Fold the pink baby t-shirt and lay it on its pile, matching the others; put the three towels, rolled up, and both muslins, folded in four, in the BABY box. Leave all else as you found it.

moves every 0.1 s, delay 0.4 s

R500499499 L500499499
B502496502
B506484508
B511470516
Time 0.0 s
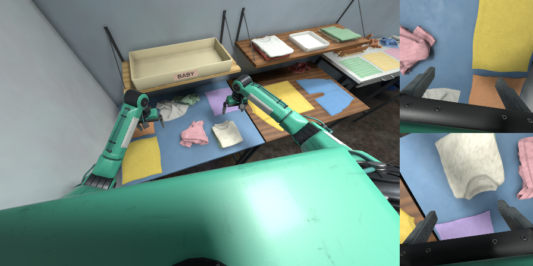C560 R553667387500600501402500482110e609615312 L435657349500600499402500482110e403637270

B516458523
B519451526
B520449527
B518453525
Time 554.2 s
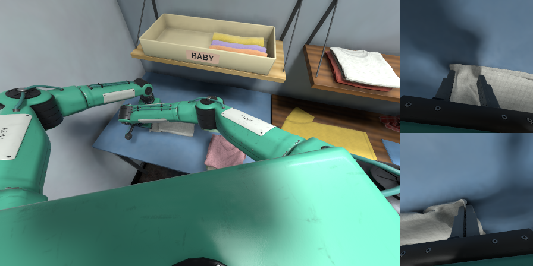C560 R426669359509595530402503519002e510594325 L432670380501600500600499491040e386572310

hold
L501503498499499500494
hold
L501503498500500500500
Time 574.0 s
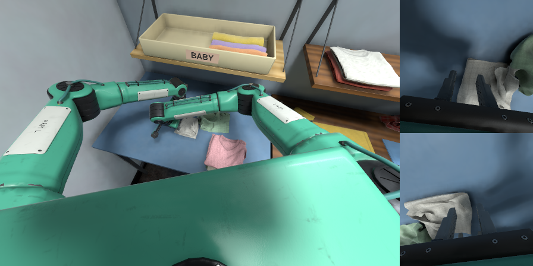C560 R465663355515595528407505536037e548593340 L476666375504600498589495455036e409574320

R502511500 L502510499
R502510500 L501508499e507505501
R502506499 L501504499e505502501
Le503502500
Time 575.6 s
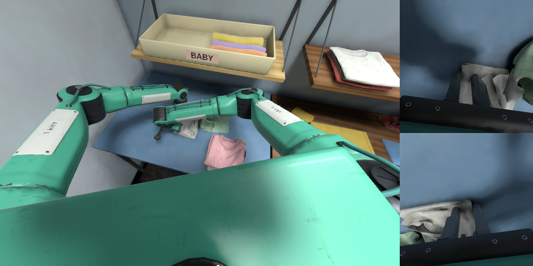C560 R466670356516595527407505536019e548597339 L477672376505600498589495455019e411578320

L500503499500500501497
R501503499500500500497
hold
R501503498500500500497
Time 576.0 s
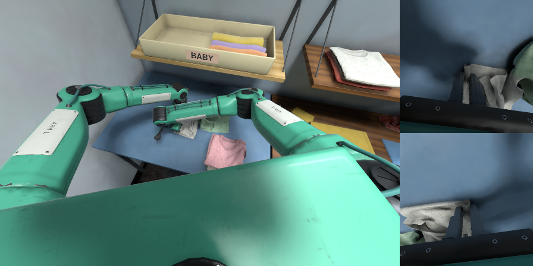C560 R466670356515595527407505536009e548597339 L477672376505600498589495455010e411578321

L500503499500500500497
L500503499500500500504
L500503498500500500504
hold
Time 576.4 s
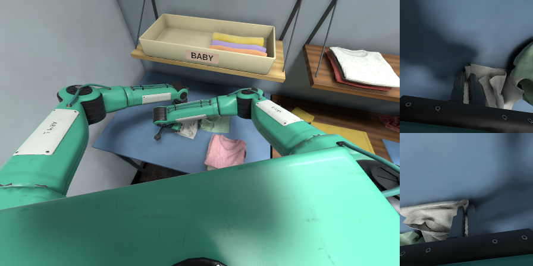C560 R466670357515595528407505536003e548597339 L477672376504600498589495455009e411578321

R500503498499500500504
hold
hold
hold
hold
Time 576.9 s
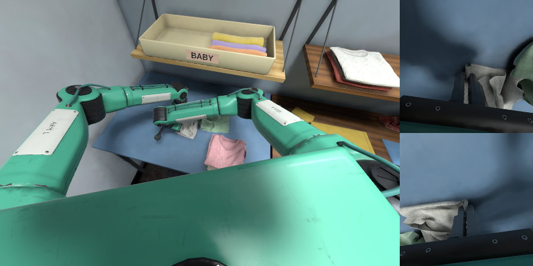C560 R466670357515595528407504536003e548597339 L477672376505600498589495455008e411578320

hold
R505491496501498501500 L502490496501497500500
R508479494502496500500 L504477494502495499500
R511473494503496500500e512484508 L506471494503494499504
R512473493503496499500 L508472493502494499500
R512475492502496498500 L508475494502495500504
R513476493502497498500 L509477495502496500500e499485502
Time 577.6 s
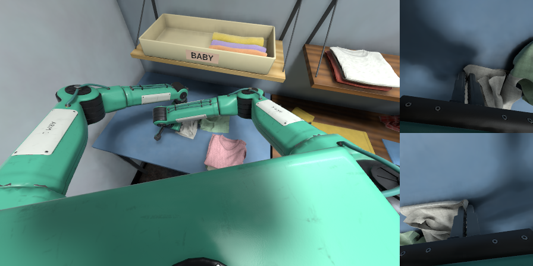C560 R467668356515595528406504535003e549596339 L477671375505600499590495457005e410577320

R513477493503498499500 L509478495502496500500e503485504
R513477493503498499500 L509477494502496500500
R511477494503498499500 L509477494502496500500
R511477494503499499500 L508476495502496501500
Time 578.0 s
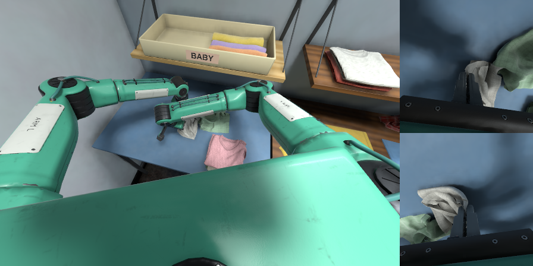C560 R471657353514593533404504529003e555590342 L480659373506600503593496464003e406570320

R511477495503499500500e509487504 L508477495502497501500
R510478495503499500500e509486504 L508477496502497500500
R510477495503499500500 L508477496503497500500
R509479495503499500500 L507479496503497501500
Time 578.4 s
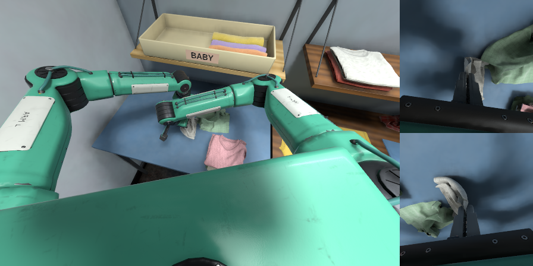C560 R477647350514592538403504526003e560585344 L484649371505600507595497470003e406563321

R506487497502500500500 L504487497
hold
L500497500
hold
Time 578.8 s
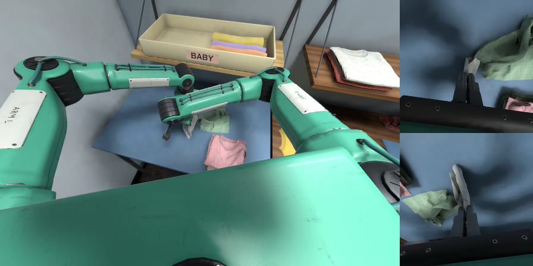C560 R481638348513590542403502524003e564580346 L487639369504599511597499475003e406557321

hold
R500499499
hold
hold
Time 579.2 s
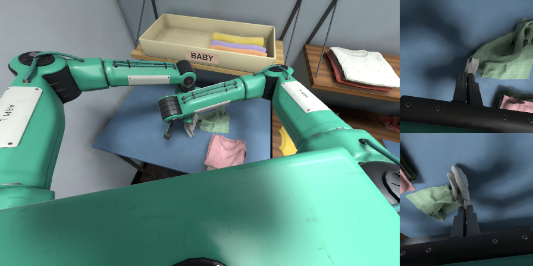C560 R483635348513589543403502524003e565578346 L488636369503599512597500476003e407555322

hold
R499501499 L499501499
R495508500499500499500 L494509501498500498500
R490516502498501497500 L489517502497500497500
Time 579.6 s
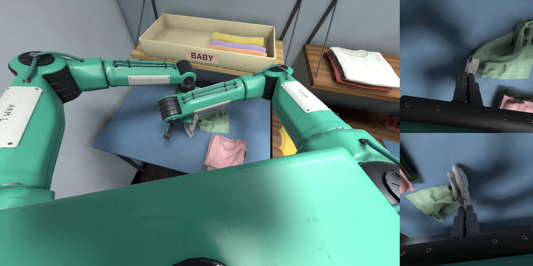C560 R483635348513589543403502524003e565578346 L488636369503599512597500476003e407555322

R486519503497501497500 L486519503496500497500
R485517502497501497500 L487517503498501497500e493512497
R487516502498501497500e482505498 L487516502498500497500e491511496
R487514502498500498500 L487515501499500497500e492512496
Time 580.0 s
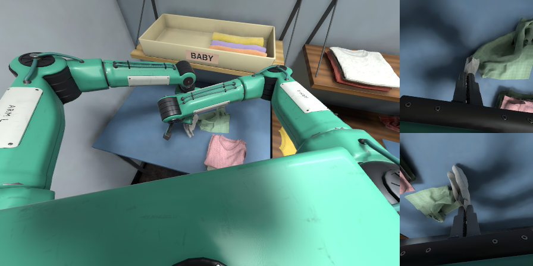C560 R482636348513589543403503524003e564579346 L487638369504599511597499476003e405556322

R487513502498500498500 L487514502499500497500
R487514501498501498500 L486515503498500497500
R486514502497501498500 L486515502498500497500
R485514502497500497500 L485514502498500497500
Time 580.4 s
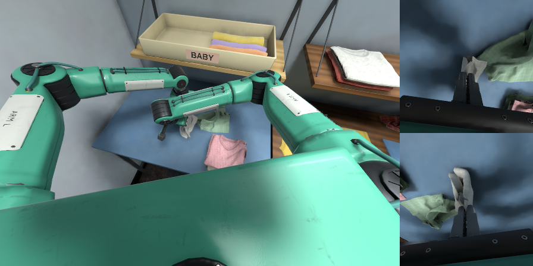C560 R476644349519590539404509526003e556583345 L482646370509599506597493476003e402561319

R485515503498501497500 L485515503498500496500
R484515503498501497500 L485515503498500496500
R484516502497501496500 L483516503498500496500
R483516502496501496500 L483516503498501496500
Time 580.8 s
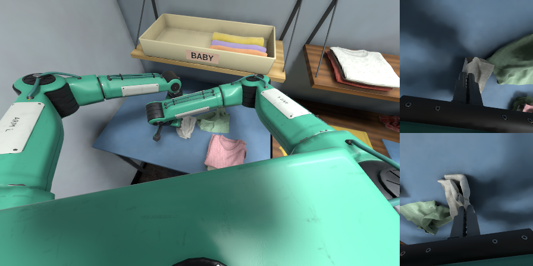C560 R470651351522591535405513527003e548586343 L476653372513599504596488476003e398567317

R483515503497501497500 L483516503497501496500
R484514503497501498500 L484514504498500496500
R485514503497500498500 L485513503498500497500e499510497
R486512503498500499500 L486512502498500499500
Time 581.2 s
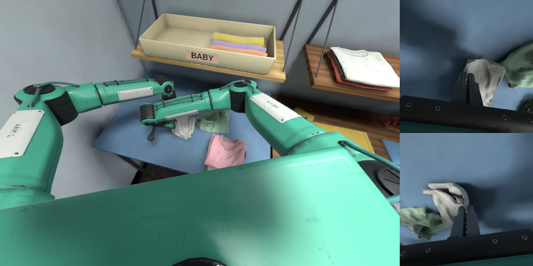C560 R463658352528591530406520527003e538589340 L468660374519598500595481476003e393573314

R492506502 L492507501498500500500
R499501500500500500500
hold
hold
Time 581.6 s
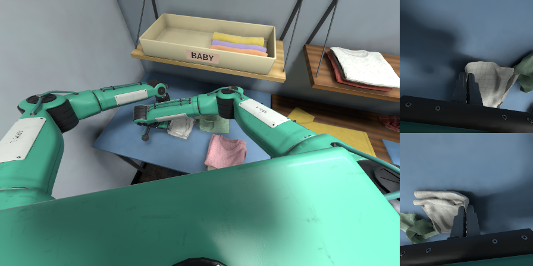C560 R456665354533591525407526527003e528593335 L461667375525597496594475476003e391578311

hold
hold
L501499500
hold
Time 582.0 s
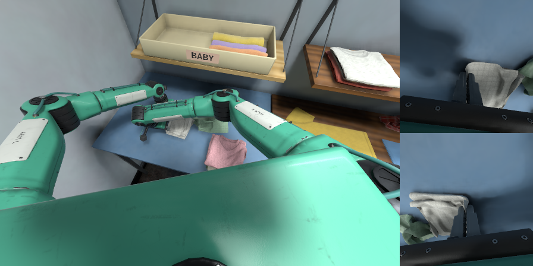C560 R453667355533591524408527527003e525593334 L459669376525597494594474477003e391579311

hold
R501499500
hold
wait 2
R501498499500500500519 L501498499500500500519
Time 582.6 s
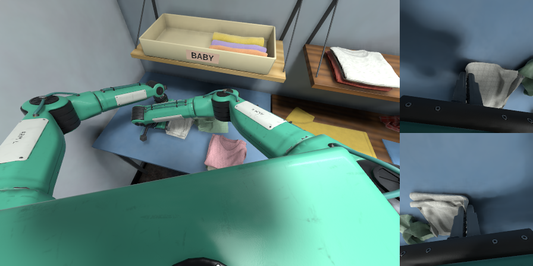C560 R453667355533591524408527527003e525593334 L459669376525597494594474477003e392579311

R500498499 L500498500
R499498500e496496500 L499498500
R498499500 L497499500
R495499501 L495498500
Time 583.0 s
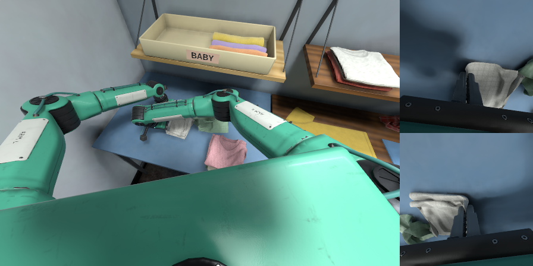C560 R453667355533591524408527527003e525593334 L459669376525597494594474477004e392579311

R493498501 L493498501
R492497502 L491498502
R491495502 L490496502
R493483502 L491485502
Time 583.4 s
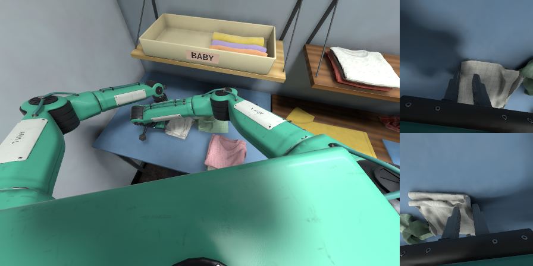C560 R452667355534591524408527527022e524592334 L458669376525597494594474477022e391579311

R497471501 L493474501
R502470499500498502500 L498474501501498500500e494486500
R508477497500496504500 L501480500501496500500e496490500
R516481497500493506500 L504484500501492499500e496492500
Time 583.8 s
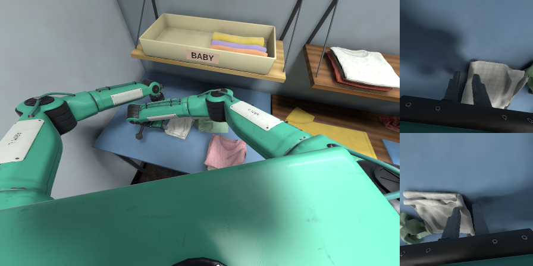C560 R448665356534591524408527527022e520592332 L454667378525597494594474477022e390579310

R521484496501491508500 L506486501501489498500
R526486495501488509500e547492517 L506487502501487498500
R530486493501486510500 L507488501501485498500
R533488492502485510500 L508490501502484497500
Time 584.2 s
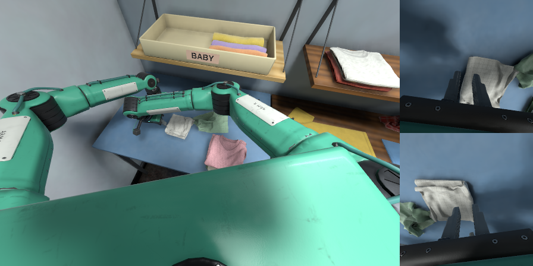C560 R450654356529592526405523523022e524587336 L453658379526597497595474481022e386574310

R535489492503485509500 L508491502502483496500
R535490493503486507500 L508492502501484496500
R535491493502487506500e551492501 L507493502500485497500
R535492494502487504500e548490499 L507494501500486497500
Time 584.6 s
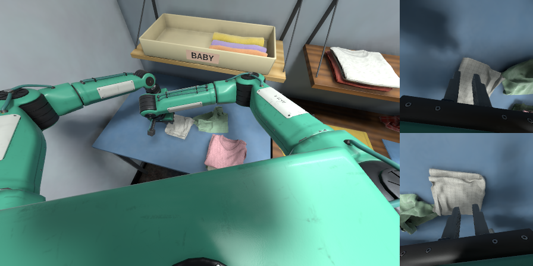C560 R461647354510594531400509505022e544584343 L455653379529596504596471501022e383570308

R535492494502488502500e545490497 L507495501500487496500
R537492494503489502500e546489494 L508496500499487496500
R540492496503490501500 L507496501499487496500
R543493497502489501500 L508496501499488496500
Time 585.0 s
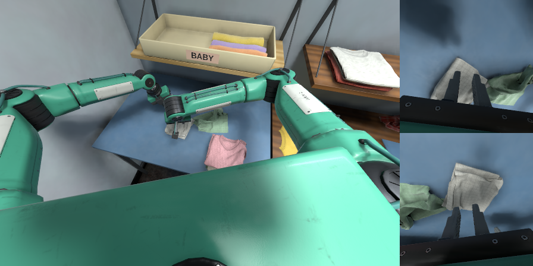C560 R476643351492593536401498483022e568581345 L458650381532594513591466523022e381570307

R544494496502489501500 L508497500499487495500e502499502
R547494497503489500500 L508497500498487495500
R548494497503489499500 L508497501498487495500
R549496497502489498500e552483470 L508498500498487495500
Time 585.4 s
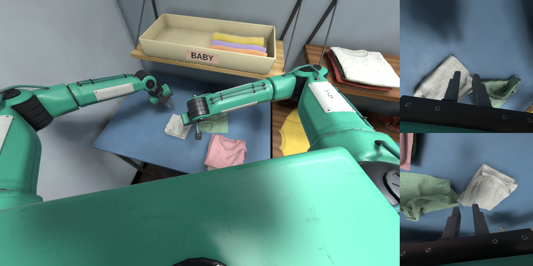C560 R492640349484591538406497466022e589576343 L461648381534592518583462541022e380569307

R547497498502490498500e547483468 L508498500498488495500
R529497498502494499500e528489479 L505498500499493497500
R509498499e509497493
R499500500500500499500
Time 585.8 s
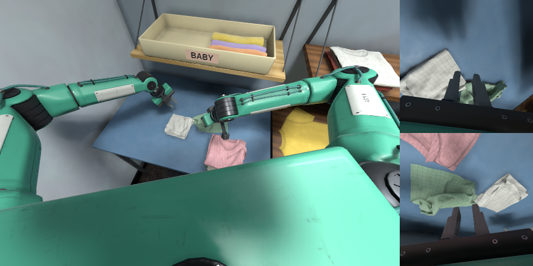C560 R513638348477589538413499450022e613571333 L464647382537590522570457558022e380569307

hold
hold
L500499498
hold
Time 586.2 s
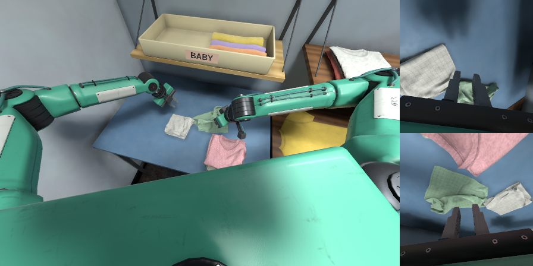C560 R523637348475589539417501444022e627566323 L466647383538589524563456564022e380570307

R500499499
L499499498
L499499498
hold
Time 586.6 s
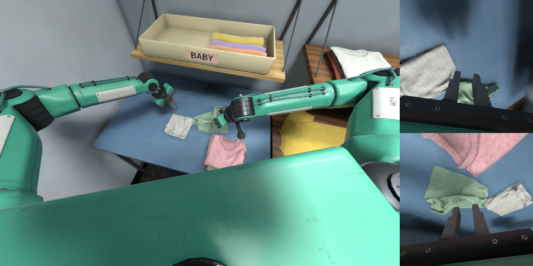C560 R523637348476589538417502444022e626566324 L466647382538589524563456564022e380570307

hold
R507499496499506502506 L512498499502504502504
R515499493498512505500 L525497499504508504500
R519499492498514506500 L532496499504509505500
R518499492498514506500 L532496499505509506500
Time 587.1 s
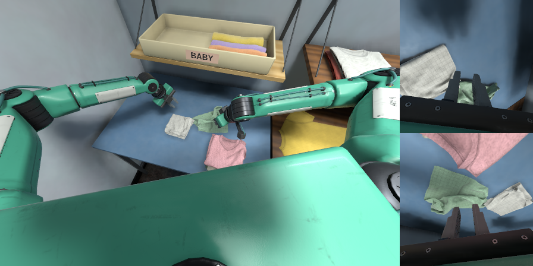C560 R523637348476589538417502444022e626566323 L466647382538589524563456564022e380570307

R515499493498513505500 L531498499505509506500
R514499493498513505500 L532499498505510506500e529494516
R513499494498512505500 L533499498505510507500
R514499494498511505500 L535498499505510508500
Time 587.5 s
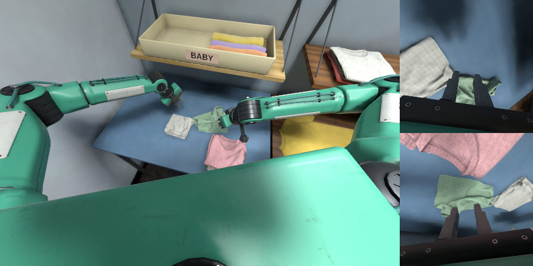C560 R529637345476589540409494459028e632567318 L476646382535590525572457554026e386569311

R513500495497510504500 L535500498505511508500
R512501496497510504500 L536501497505511508500
R511502495498509504500 L537504497505511509500
R510502495498509503500 L539506497505512510500e547498511
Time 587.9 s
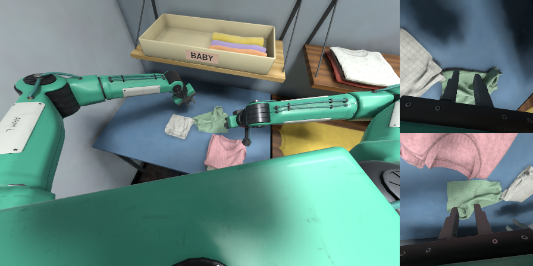C560 R536637343477588541404486477028e638568311 L491646382530592527584461539026e398566318

R510503496498509502500 L540508497505512511500e551499509
R510504496497509502500 L542509496505512511500e554502506
R509505496497508502500 L543510496505512511500e555505502
R507505497498507502500 L540509496504511511500e555506499
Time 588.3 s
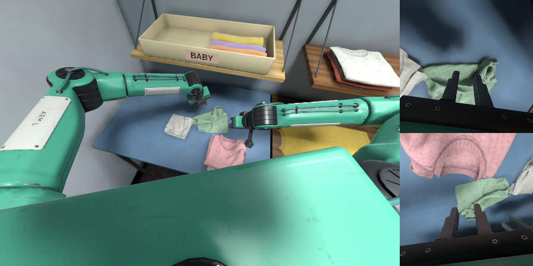C560 R542638341478588541403479492028e642568305 L507648381522593529593471521026e414566323

R504503497 L525506497502507507500
R501500498500501500500 L507501498501503503500
hold
hold
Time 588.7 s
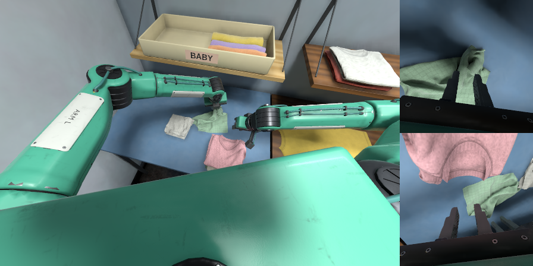C560 R546641340480589540403475506028e644568301 L526652380512594532599487502026e437566326

hold
hold
L500503499499494500504
L500506499497488501500
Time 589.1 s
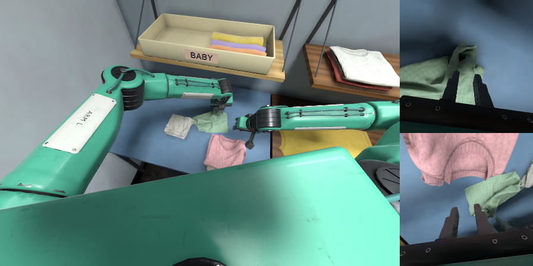C560 R546641340480589540404475508028e645568300 L530653380509594533600492497026e446566326

L501508499496486501500
L501507499497486501500
L500507498498486502500
L500507498498486502500
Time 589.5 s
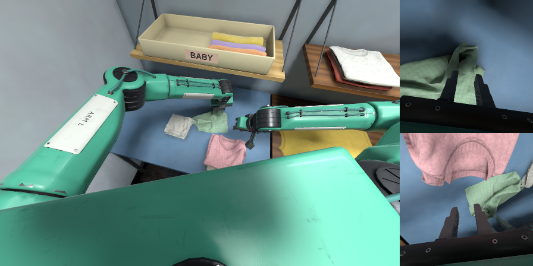C560 R547641340480589540404475508028e645568300 L530655380507595532600492503030e447567325

L500508499498486502500
L501508499498486502500
L501507499498486502500
L500506499499487502500e519517491
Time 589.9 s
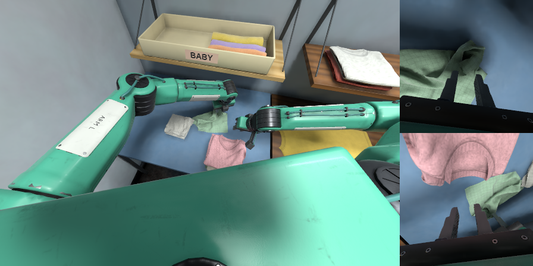C560 R547641340480589540404475508028e645568300 L531658380498596528597495524030e453571324

L499504498500492502500e513516493
L498501499500497501500e506509496
hold
hold
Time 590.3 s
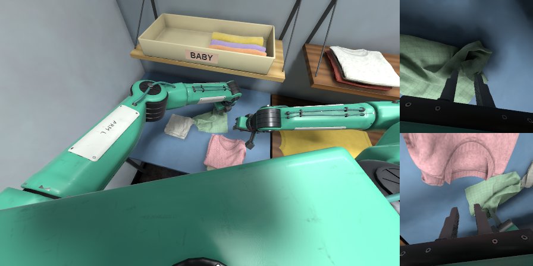C560 R546641340480589540404475508028e645568300 L531662380489597523590499544030e461575321

L500502499500500499500
L499505500499500498500
L499506501499501497500
L498506501499501497500
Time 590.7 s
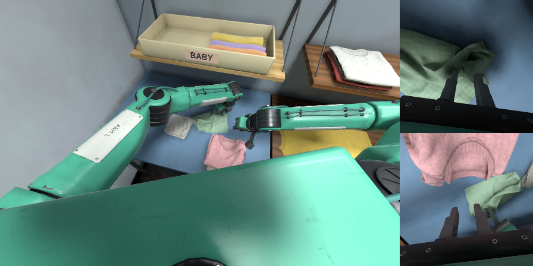C560 R546641340480589540404475508028e645568300 L531663380487597522587501549030e464579320

L498506501499500497500
L498505501
L499503500500500499500
L499500499500500499500
